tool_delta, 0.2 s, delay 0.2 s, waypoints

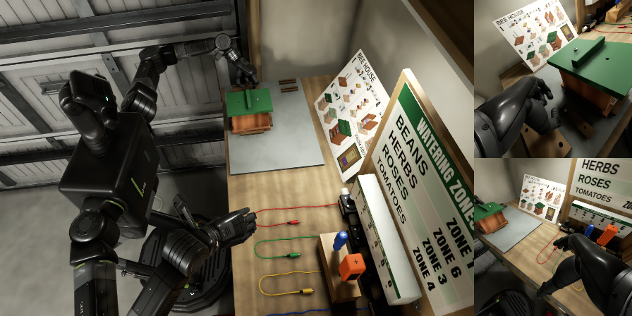R -96 757 336, -16 87 47, 95 0 32, 96, tips 15 -12 123, 21 106 124, 4 106 125, -13 107 122, -28 104 102. L -41 925 1023, -2 95 -32, -94 9 33, 10, tips 18 -29 107, 18 -65 108, 6 -43 74, -10 -40 66, -22 -39 59. Base. Camera 1015, -8 81 58, 100 9 0

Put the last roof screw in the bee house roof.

R499500500500500500500t500500500 L495498562500500500501t500500500i500500500m500500499r500500500l500500500 B500500500
